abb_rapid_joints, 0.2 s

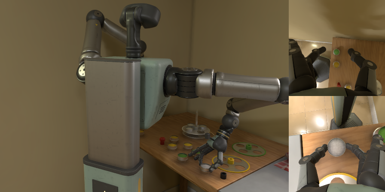R joints 96 83 -127 131 -72 16 78, 189 -309 34, -47 33 -82, 56 83 1, 44, tips 0 -33 144, 23 93 137, 0 29 146, -23 91 139. L joints 149 21 -138 122 -73 18 -41, 498 276 300, 24 44 -87, 87 -49 0, 59, tips 0 40 145, 23 -101 131, 0 -38 147, -23 -102 129. Torso joints 715. Base. Camera -836 -468 582, 88 41 -22, 42 -91 1
T_ROB_R: MoveAbsJ [96.3,82.7,-126.6,130.5,-72.4,16.1,77.6], vmax, fine, tool0;
T_ROB_R: g_MoveTo 44.3;
T_ROB_R: Set_thumb [0.0,-32.6,144.4];
T_ROB_R: Set_index [23.0,92.7,137.4];
T_ROB_R: Set_middle [0.0,29.4,146.1];
T_ROB_R: Set_ring [-23.0,90.7,138.9];
T_ROB_L: MoveAbsJ [148.6,21.4,-138.0,121.8,-73.2,18.4,-40.7], vmax, fine, tool0;
T_ROB_L: g_MoveTo 59.4;
T_ROB_L: Set_thumb [0.0,39.6,144.8];
T_ROB_L: Set_index [23.0,-100.6,131.0];
T_ROB_L: Set_middle [0.0,-37.5,146.8];
T_ROB_L: Set_ring [-23.0,-102.5,129.0];
Set_torso [715.2];
Set_base [0.0,0.0,0.0];

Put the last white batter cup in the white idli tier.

T_ROB_R: MoveAbsJ [96.5,82.8,-126.5,130.6,-72.6,16.2,77.7], vmax, fine, tool0;
T_ROB_R: g_MoveTo 29.7;
T_ROB_R: Set_thumb [0.0,-21.0,142.6];
T_ROB_R: Set_index [23.0,87.7,139.8];
T_ROB_R: Set_middle [0.0,13.2,142.1];
T_ROB_R: Set_ring [-23.0,89.4,138.9];
T_ROB_L: g_MoveTo 59.7;
T_ROB_L: Set_thumb [0.0,39.6,145.6];
T_ROB_L: Set_index [23.0,-103.6,128.0];
T_ROB_L: Set_middle [0.0,-37.9,146.8];
T_ROB_L: Set_ring [-23.0,-102.1,129.4];
Set_base [0.0,-0.1,0.0];
